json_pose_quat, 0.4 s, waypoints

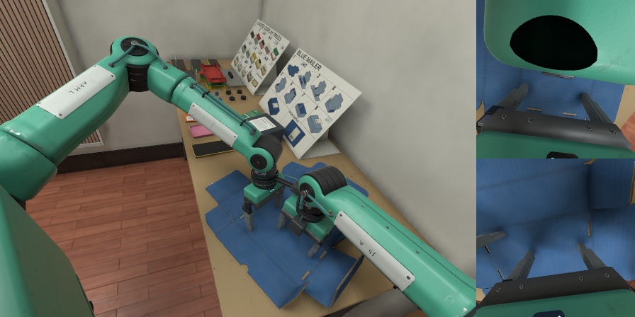R 563 -53 24, 0 0 -100, -1 -100 0, 90. L 556 50 16, -1 -22 -98, -100 2 0, 109. Base. Camera 211 -136 573, 54 49 -68, 73 -68 8
{"right": {"position": [0.563, -0.053, 0.024], "rotation": [0.000, 1.000, -0.007, 0.002], "gripper": 0.090}, "left": {"position": [0.556, 0.050, 0.016], "rotation": [0.080, 0.694, -0.711, 0.078], "gripper": 0.109}, "base": [0.000, 0.000, 0.000]}

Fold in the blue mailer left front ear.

{"right": {"position": [0.564, -0.052, 0.000], "rotation": [-0.002, 1.000, -0.006, 0.002]}, "left": {"position": [0.555, 0.050, -0.001], "rotation": [0.083, 0.695, -0.711, 0.075], "gripper": 0.110}}
